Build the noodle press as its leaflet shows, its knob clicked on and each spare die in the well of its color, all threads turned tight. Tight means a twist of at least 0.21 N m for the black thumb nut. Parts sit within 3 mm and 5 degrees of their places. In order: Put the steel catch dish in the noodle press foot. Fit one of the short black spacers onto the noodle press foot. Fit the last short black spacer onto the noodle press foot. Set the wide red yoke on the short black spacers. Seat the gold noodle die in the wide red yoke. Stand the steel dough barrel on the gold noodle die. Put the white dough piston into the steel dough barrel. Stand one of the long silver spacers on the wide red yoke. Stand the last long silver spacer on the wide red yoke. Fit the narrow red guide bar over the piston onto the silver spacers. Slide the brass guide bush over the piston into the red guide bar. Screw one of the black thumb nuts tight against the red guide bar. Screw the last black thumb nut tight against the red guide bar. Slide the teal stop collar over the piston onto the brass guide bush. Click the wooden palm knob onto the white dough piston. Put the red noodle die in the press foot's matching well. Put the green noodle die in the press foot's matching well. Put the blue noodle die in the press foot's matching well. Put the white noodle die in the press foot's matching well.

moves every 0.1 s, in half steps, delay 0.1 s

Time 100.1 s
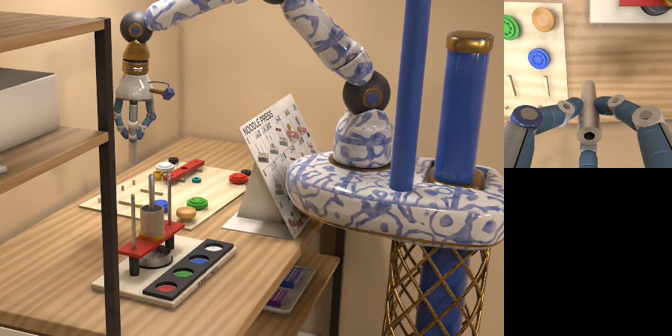C519 R434618665493600503419497441014t500486646i513508647m487508646e515530670

R514476399
R514478399499500499500
R514482399
R514484397
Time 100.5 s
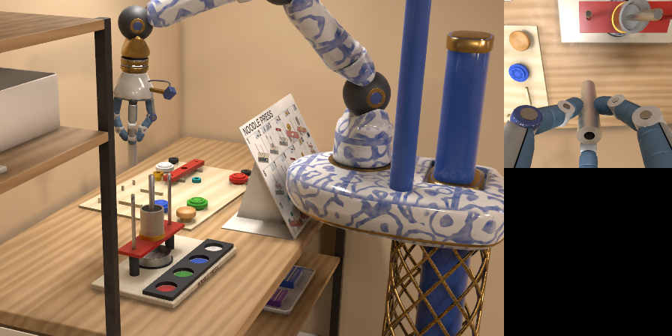C519 R436614645494600503419497441014t500486646i513508647m487508646e516530664

R515486398
R515490398
R515494398499500499500
R514498405
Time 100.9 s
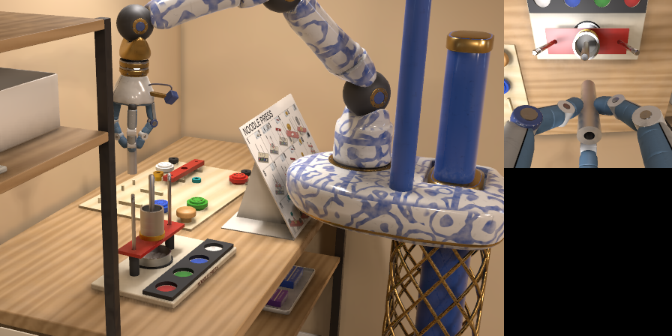C519 R439611622494600503419497441014t500486646i513508647m487508646e516533654

R513502415
R510506438
R507510462
R503506483
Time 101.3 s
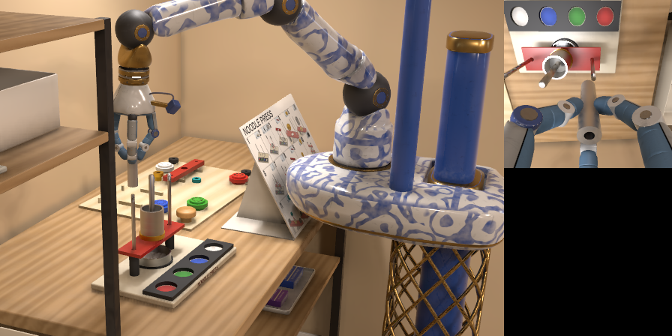C519 R442612606495600503419497441014t500486646i513508647m487508646e515539645

R501502496
R500500500
hold
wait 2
R501500501497500500500
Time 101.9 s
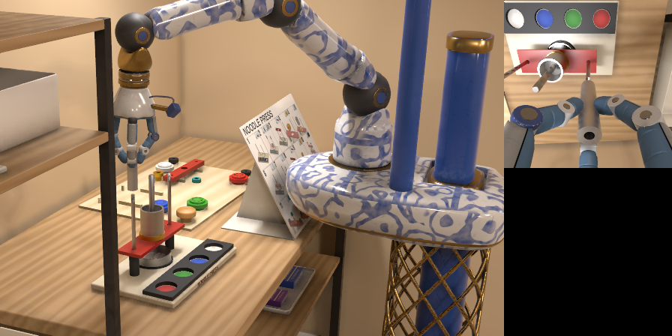C519 R442613604495600502419497441014t500486646i513508647m487508646e514540644

R500504503496500499500
R500508503496500499500
R499510501
R500510500
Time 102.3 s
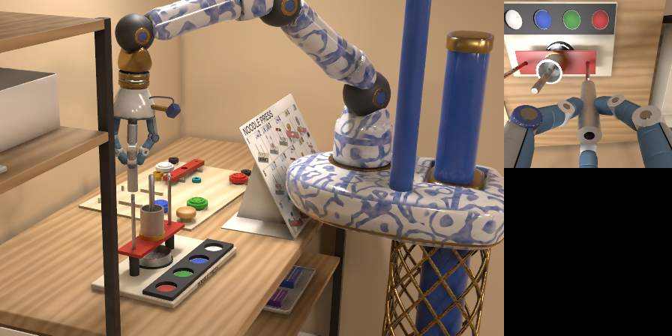C519 R442614605495600500419496441014t500486646i513508647m487508646e514540645

R500510500
R500510500
R501510501
R501508501
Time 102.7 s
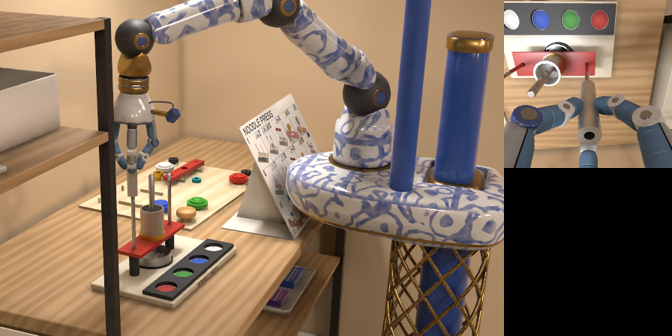C519 R442616604495600500419496441014t500486646i513508647m487508646e514540645

hold
hold
hold
R500516500
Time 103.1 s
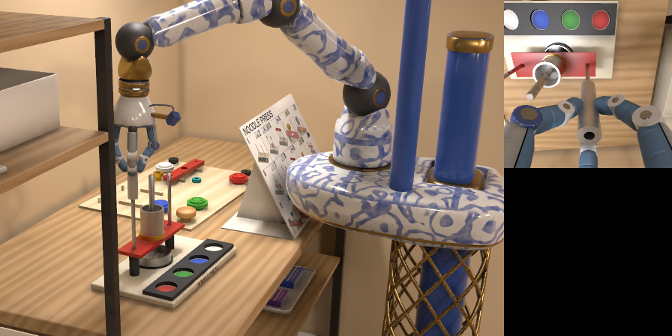C519 R442617605495600500419496441014t500486646i513508647m487508646e514540645

R500534500
R500546500
R500552500t501516491i479485486m517489489
R501556501
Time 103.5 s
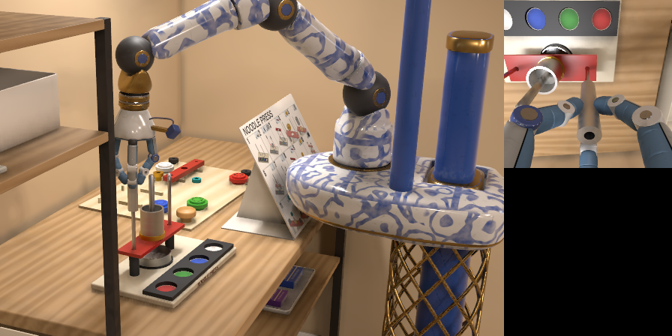C519 R442626604495600500419496441014t500486646i513508647m487508646e513542645

R501556501
R500556500e494518486
R500554500
R500546500
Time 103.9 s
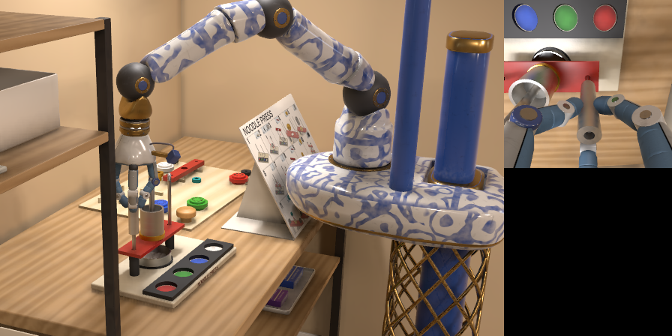C519 R442638605495600500419496441014t500486646i514507647m487508645e511546643

R501534501
R501522501t501514493i482488488m514491492
R500514500t501512495i485489491m511493495
Rt501512494
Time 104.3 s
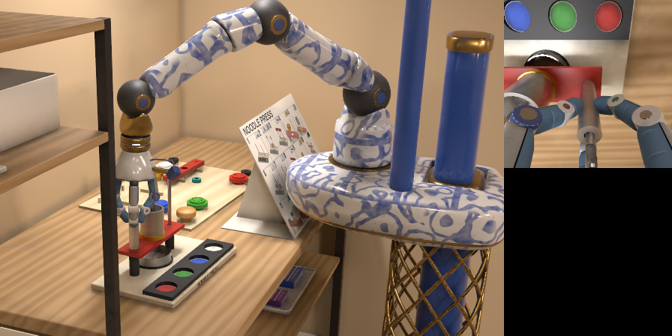C519 R442646605495600500419496441014t500486646i514507647m487508645e509549641

R500500500t501512494m511493494
Rt501513494
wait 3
Rt500506497i492494496m506496497
Rt500500499i499500500m501500500
Rt500499500i501500500m499500500
Rt500499500i501501500m499501500
Rt500498500i502501500m498501500
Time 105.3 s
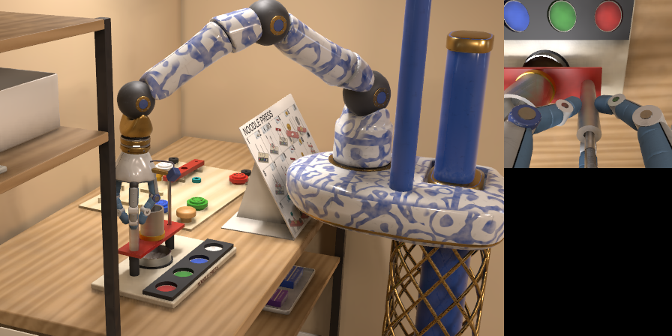C519 R442646605495600500419496441017t500484647i515508647m486509646e509549641

Rt500497500m498501500
Rt500492500i507504499m493504500
Ri505503499m494503500
Rm496502500
R500498500t500499500
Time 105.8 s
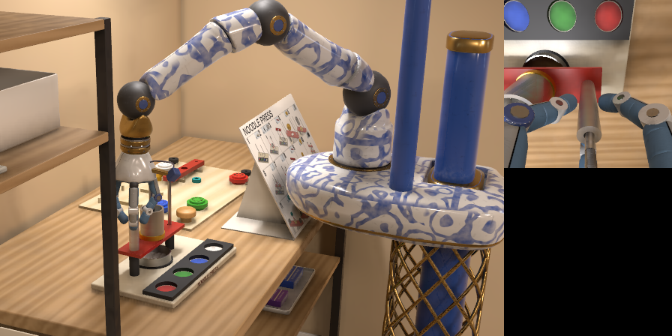C519 R442646605495600500419496441030t500477647i520511647m480512646e509549641

R500488500
R500474500
R501454501
R501436501
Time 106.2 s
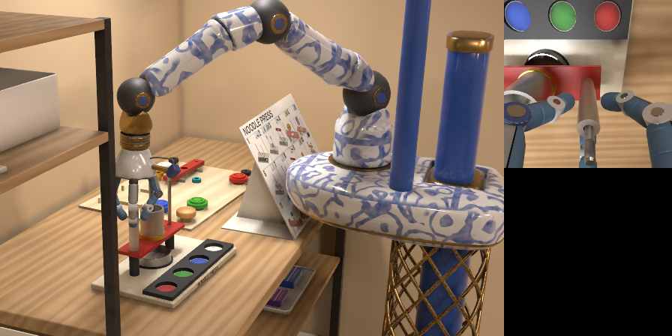C519 R442642605495600500419496441033t500476647i521512646m479512646e510547642

R499422501
R499420504
R495424520
R488436544501502501500
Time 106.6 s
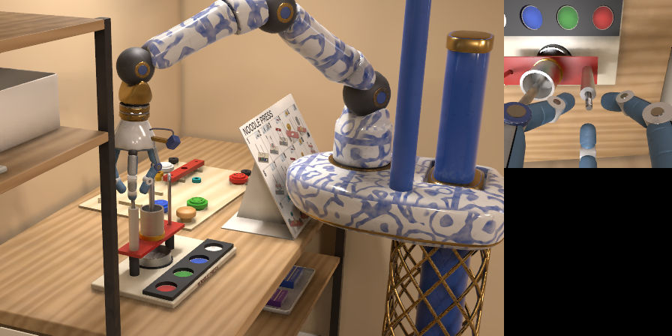C519 R442627605495600500419496441033t500476647i521512646m479512646e513542644

R480454570501504501500
R474476589500504500500
R470492599500504500500
R470504602501504501500
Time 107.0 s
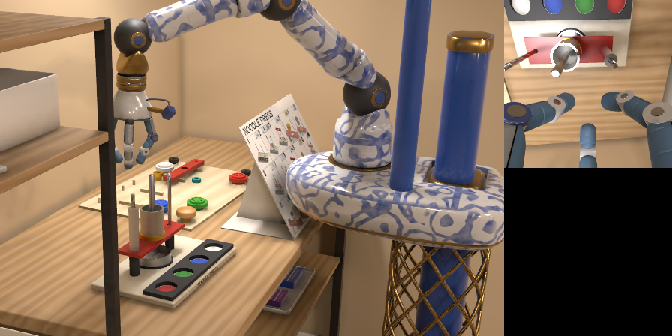C519 R438617619494600500418495443033t500476647i521512646m479512646e514537652

R470512602501504501500
R470518602501504501500
R469522604501504501500
R469524598501504504500
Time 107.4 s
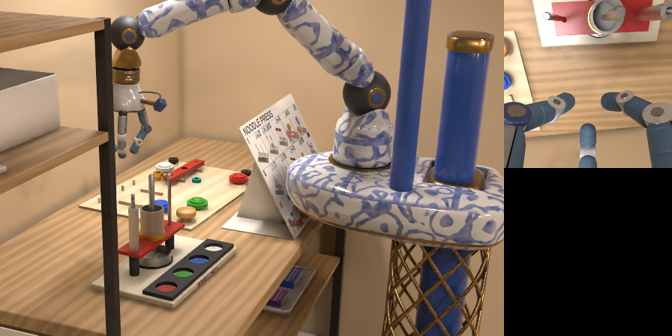C519 R430620645493600501416495446033t500476647i521512646m479512646e510536663

R470528597501504504500
R472530601501504501500
R472530598501504501500
R472532598500506503500
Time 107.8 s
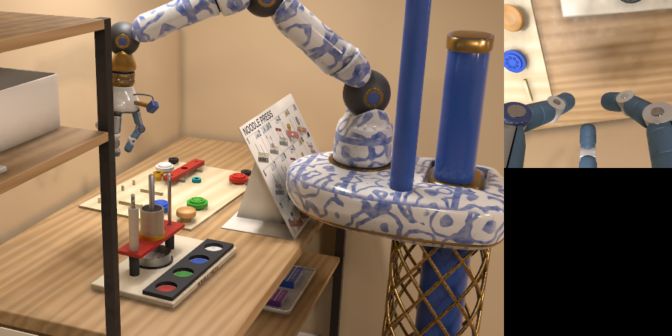C519 R424626667492600502415494448033t500476647i521512646m479512646e505540672

R475532598
R475532598500504503500
R476534597501504504500
R476534599501504504500
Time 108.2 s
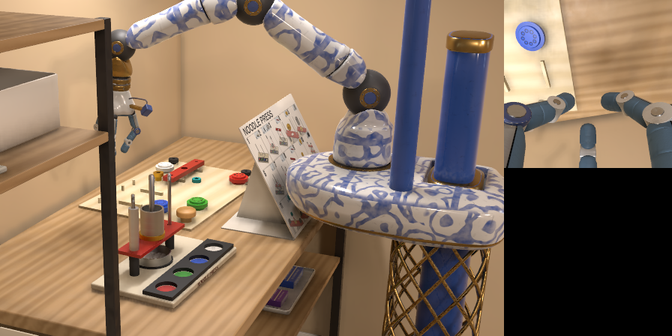C519 R419633686491600501413493451033t500476647i521512646m479512646e501544680

R476534599500504503500
R475536598501504501500
R476538594503504503500
R477538589501504504500
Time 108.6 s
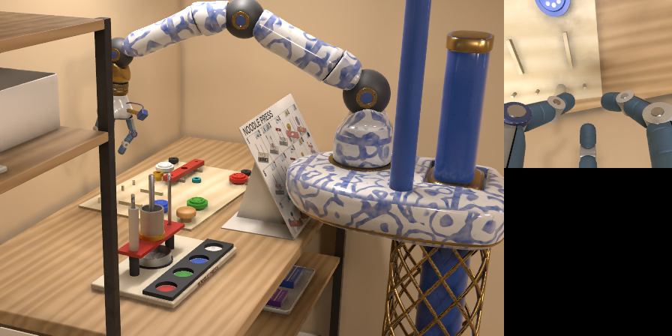C519 R413640708489599502412492453033t500476647i521512646m479512646e496555691

R483534572500504503500
R489530548
R495520526
hold
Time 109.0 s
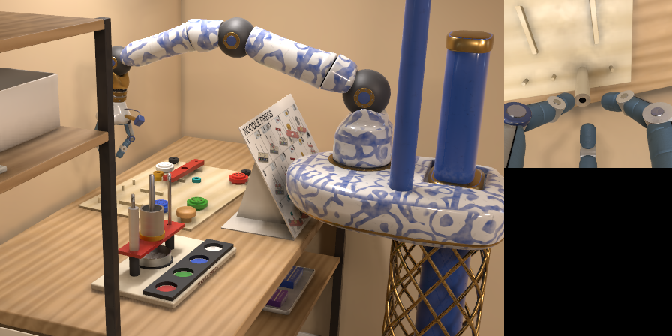C519 R409648724488599503411491456033t500476647i521512646m479512646e493567699

R499500501
hold
hold
R500514500
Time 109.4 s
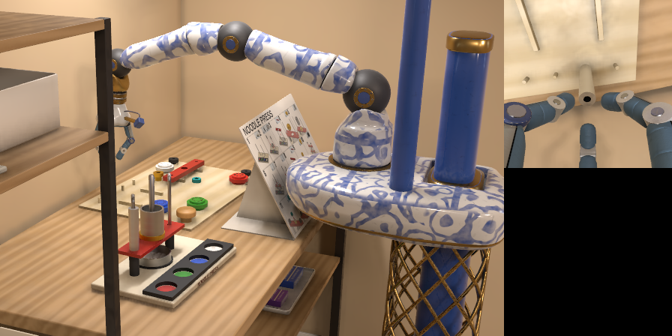C519 R409649725488599503411490456033t500476647i521512646m479512646e492568700

R501530499
R500540500
R500540500501502501500
R500538500
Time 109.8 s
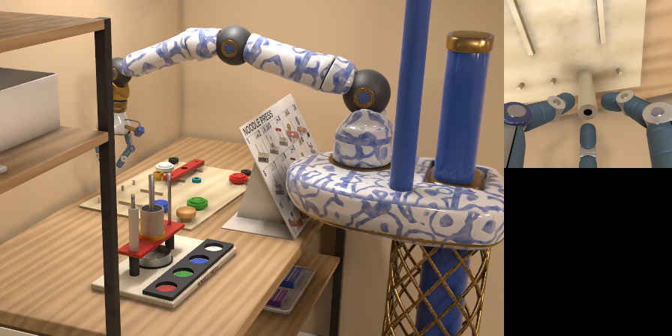C519 R409656725488599503411490456033t500476647i521512646m479512646e491571700

R501534499t500504499i498499500m502499500
R501522499t500506499i496498500m504498500
R500508500t500506500i496498500
Rt500504500i496498500m504498500
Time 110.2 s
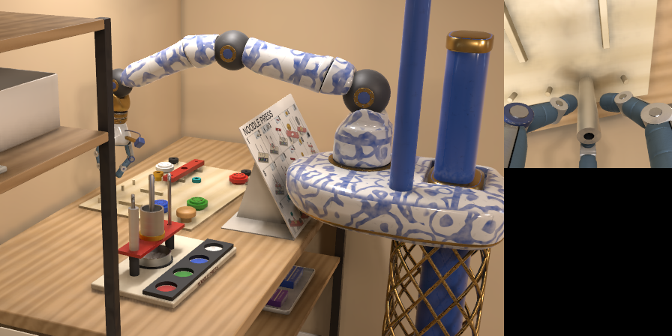C519 R409662725487599504411490456025t500481646i519510647m482511646e491574700

Rt500504500i496498500m504498500
Rt500505500i496498500m504498500
Ri496498500m504498500
R500500500t500499500i498499500m501499500
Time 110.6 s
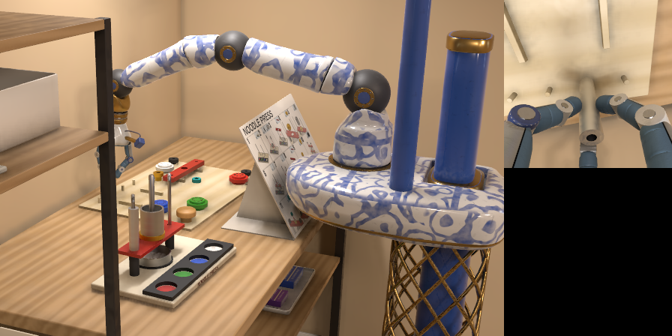C519 R409662725487599504411490456018t500484647i515509647m485509647e491574700

Rt500505497i492496496m507495496
Rt500512493i485491491m514491491
Rt500517491i480489487m520489487
Rm519490489
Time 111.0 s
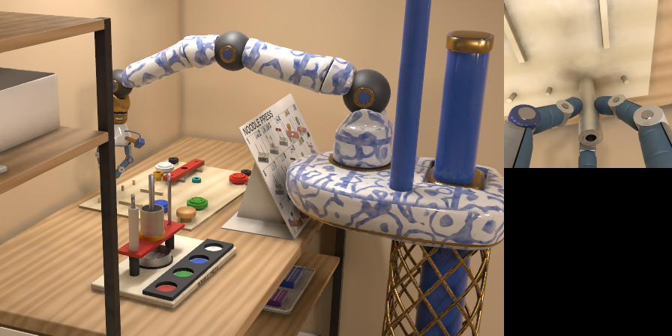C519 R409662725487599504411490456015t500485646i514508646m486507646e491574700

Ri481489488m518491489
Rt500514493
R500496500
R500482500i481488488
R501464499
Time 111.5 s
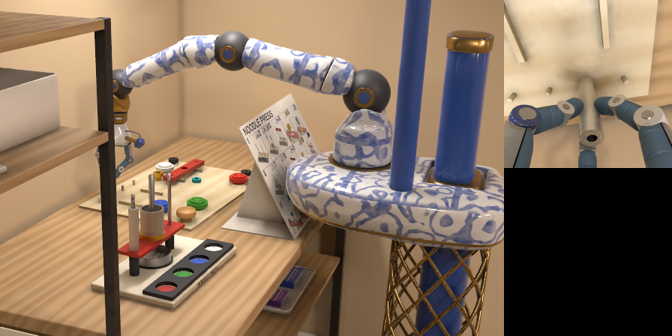C519 R409662725487599504411490456014t500486645i514508646m486507645e491574700

R504438493
R508418486500498500500
R519412466
R530418449501496499500e529414461
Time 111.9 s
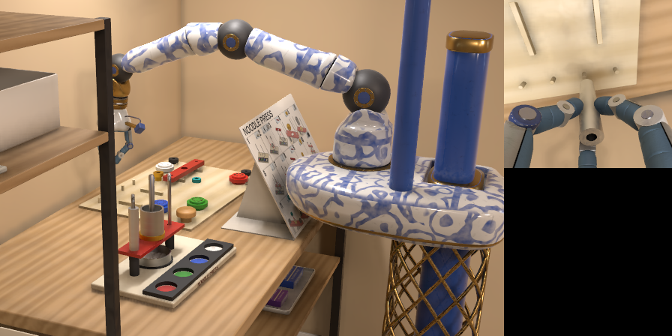C519 R410650724487599504411490456014t500486646i514508646m487507645e493565699

R539430432500496497500m518492490e535416453
R544446420499496499500
R548458416499496499500
R551462410499496496500
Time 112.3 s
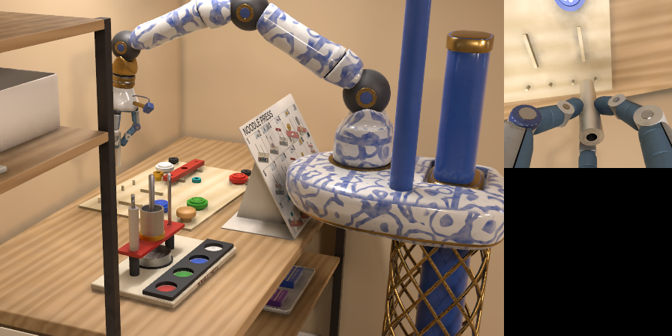C519 R419633707487599504412490453014t500486646i514508646m487507645e503542687

R548462410499494496500
R547460412500494497500
R547456414500496497500
R545454413499496496500
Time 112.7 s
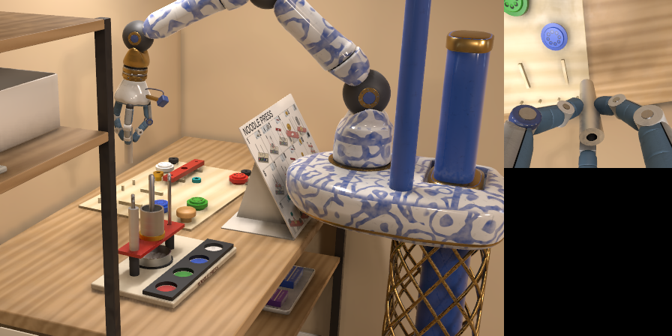C519 R428626690488599503414491450014t500486646i514508646m487507645e511533680

R544452414499496496500
R545452416499494499500
R547456414499494499500
R548460413500496497500i481487487m518493490
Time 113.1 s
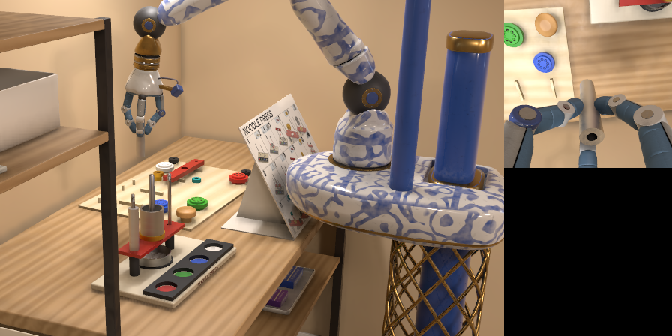C519 R439616671489599502416492447014t500486646i514508646m487507645e521525673

R548468413500496497500
R552478412499494499500
R553492417497494497500
R547506426499496496500
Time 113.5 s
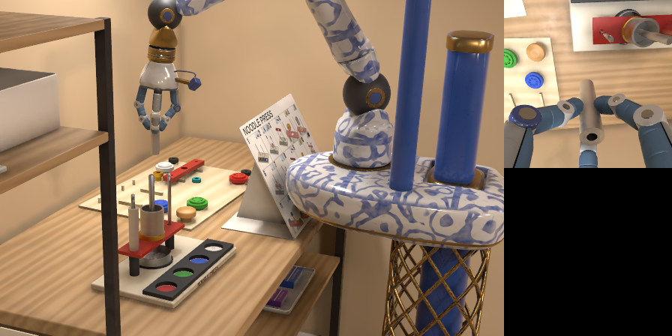C519 R450609651490599501418492444014t500486646i514507646m487508645e531520668

R533518449500498497500
R518522473500498500500
R507516490
hold
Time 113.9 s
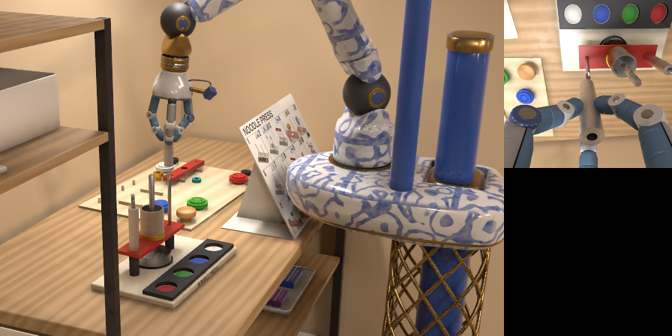C519 R457612639491600501419493442014t500486646i514507646m487508645e533519665

R500500500499500499500
hold
Rm517492491
R500502503496500501500
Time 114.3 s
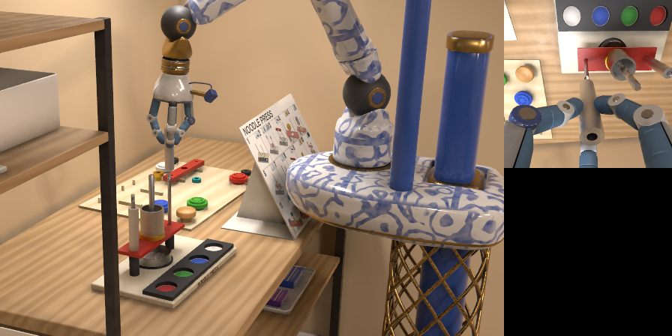C519 R457613639491600500419493442014t500486646i514507646m487508645e533519665

R500506506493500502500
R500508506494500500500
R500508500
R500508500
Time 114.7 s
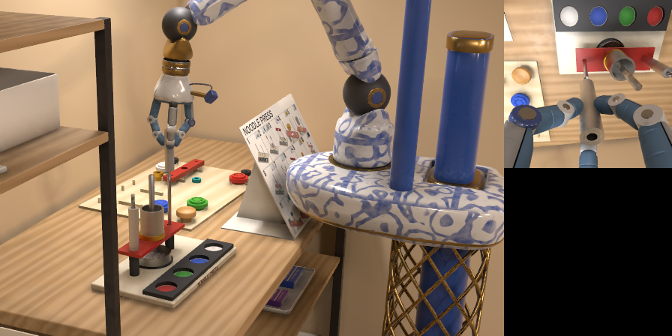C519 R457614639491600497419491442014t500486646i514507646m487508645e533519666

R500508500
R500508500i480489487m516491490
R500508500
R501508501
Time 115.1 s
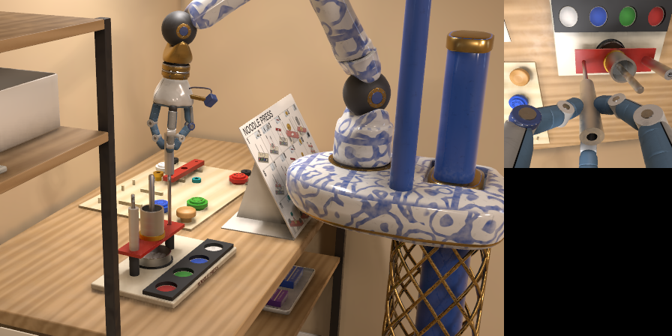C519 R457616639491600497419491442014t500486646i514507646m487508645e532519666

R501508501
R500504500
hold
hold
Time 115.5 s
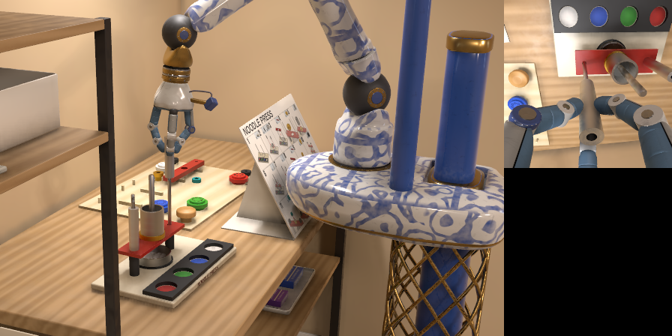C519 R457618639491600497419491442014t500486646i514508646m487507645e532519666

hold
R500516500
R500536500
R500548500
R501554501i480488487m517493491
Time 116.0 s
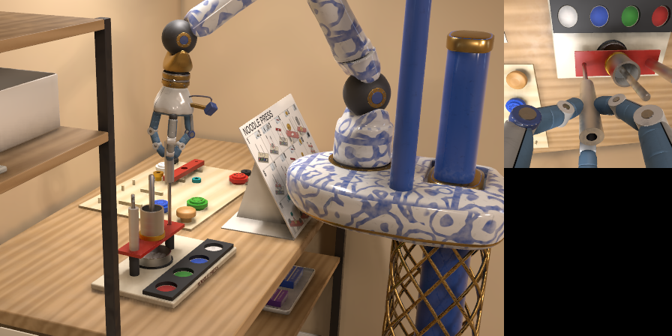C519 R457622639491600497419491442014t500486646i514508646m487507645e530520665

R501554501
R500556500
R500556500
R501554501
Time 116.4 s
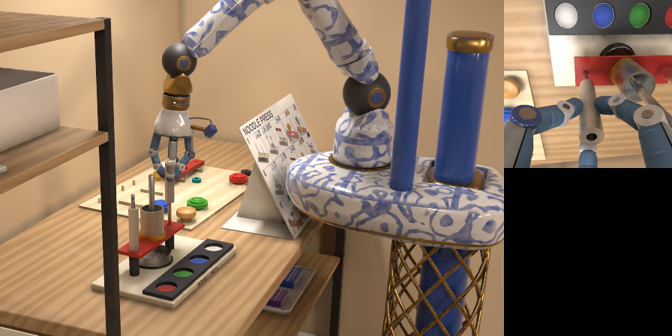C519 R457634639491600497419491442014t500486646i514507646m487508645e525524663

R501546501
R500534500
R500522500
R500512500
